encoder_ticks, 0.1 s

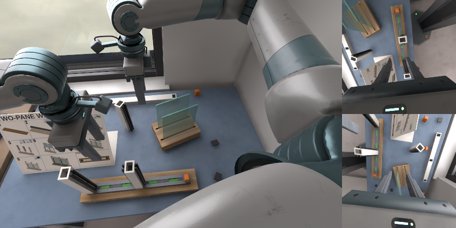R joints 94 38 -90 120 94 -91 17, 511 -148 376, 0 0 -100, 91 -42 0, 52. L joints 86 21 -81 132 91 -98 -4, 399 41 366, 0 -1 -100, -91 42 0, 52. Torso joints 870. Base. Head -30 54. Camera 120 -36 806, 51 -30 -81, -50 -87 0
3116,2481,1028,3415,3115,1017,2240,52,3021,2292,1122,3551,3088,938,2000,52,870,0,0,2048,1706,2662

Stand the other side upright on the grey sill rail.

3116,2480,1028,3415,3115,1016,2240,52,3032,2308,1132,3542,3103,933,1977,52,870,0,0,2048,1706,2662
